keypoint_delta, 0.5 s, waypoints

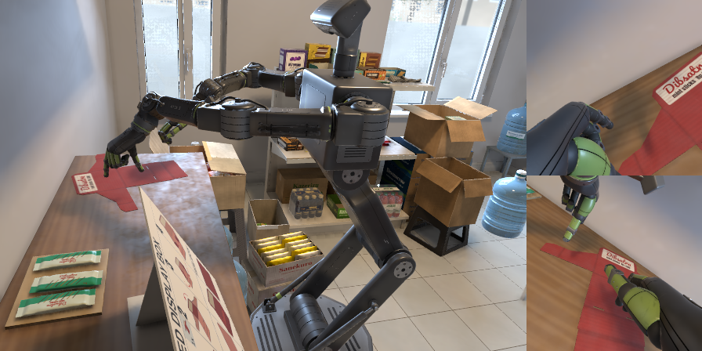R -264 478 1252, -2 99 -13, -95 -6 -30, 0, tips 65 96 80, 23 80 105, 5 84 111, -13 78 106, -31 69 91. L -390 490 1041, 1 100 0, 88 -1 47, 60, tips 15 5 125, 15 -97 126, 6 -43 74, -10 -40 66, -21 -39 60. Base. Camera 597, 3 42 91, 100 -7 0

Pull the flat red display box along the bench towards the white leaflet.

R430507492505500508504501509t500500500i500500500m500500500r500500500l500500500 L501517499493500496507500503t500494500i500506500m500500501r500500500l500500500
